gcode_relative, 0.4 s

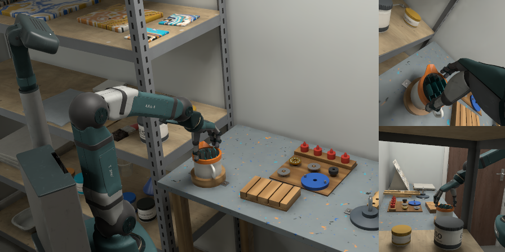R 445 180 110, 2 0 -100, 92 39 2, 85, tips 15 -3 125, 24 100 125, 7 94 126. Base. Camera -291 -1327 1074, 37 81 -46, 88 -46 -10

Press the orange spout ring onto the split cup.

G91 G1 X0.0 Y0.1 Z11.7 A0.0 B0.0 C0.0 S96.0
M100 (thumb) 0.1 0.5 0.3
M100 (index) 0.6 1.2 -0.1
M100 (middle) 0.3 -2.0 -0.2
